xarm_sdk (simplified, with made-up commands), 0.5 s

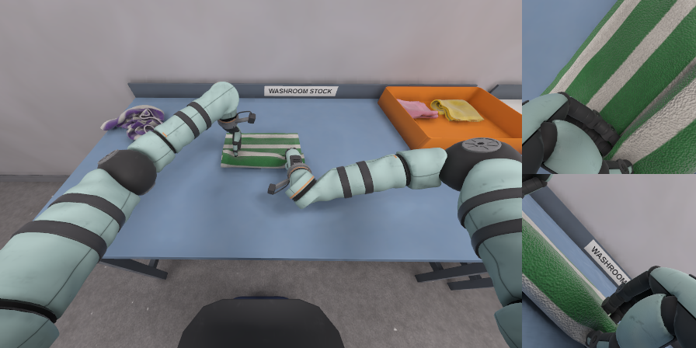R 587 -95 826, 53 -1 -85, 85 -2 53, 12, tips 13 27 104, 18 52 106, 4 52 105. L 628 87 830, -51 1 -86, -86 2 51, 13, tips 13 -25 104, 17 -50 105, 3 -51 105. Base. Head 0 40. Camera 190 0 1279, 60 0 -80, 0 -100 0
right.set_servo_cartesian([587.1, -95.0, 825.7, 148.2, -0.1, 88.7])
right.set_gripper_position(131)
right.move_thumb(13.4, 27.1, 103.9)
right.move_index(17.9, 51.7, 105.5)
right.move_middle(3.7, 52.5, 105.0)
left.set_servo_cartesian([628.3, 86.9, 830.3, 149.0, -0.3, -91.4])
left.set_gripper_position(138)
left.move_thumb(12.8, -24.7, 104.4)
left.move_index(17.4, -50.1, 105.2)
left.move_middle(3.1, -50.6, 105.1)
base.move(0.0, 0.0, 0.0)
head.move(0.0, 40.1)

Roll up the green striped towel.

right.set_servo_cartesian([587.6, -95.2, 824.3, 148.3, -0.1, 88.7])
right.set_gripper_position(119)
right.move_thumb(12.5, 27.2, 103.9)
right.move_index(17.9, 50.8, 105.4)
right.move_middle(3.7, 51.0, 104.5)
left.set_servo_cartesian([631.3, 86.8, 832.9, 153.2, -0.1, -91.5])
left.set_gripper_position(599)
left.move_thumb(12.8, -4.2, 104.3)
left.move_index(17.4, -73.2, 105.2)
left.move_middle(3.0, -73.3, 105.0)
base.move(0.0, -0.1, 0.0)
